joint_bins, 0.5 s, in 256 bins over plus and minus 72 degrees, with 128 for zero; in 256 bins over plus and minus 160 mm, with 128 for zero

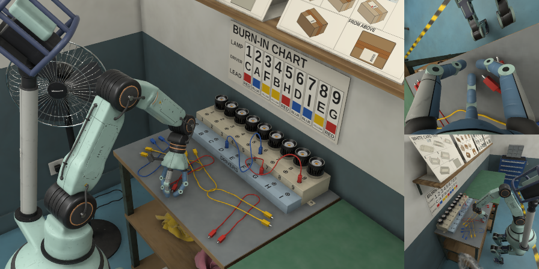R joints -9 17 111 -15 69 -16, 319 -2 19, -43 -28 -86, 71 49 -51, 23, tips 0 -20 147, 17 8 146, -17 10 146. Torso joints 119. Base. Camera -354 -1086 1161, 49 65 -57, 80 -60 0

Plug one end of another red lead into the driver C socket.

123 142 108 127 146 132 42 128 128 128 128 128 128 128 128 128 128 128 128 128
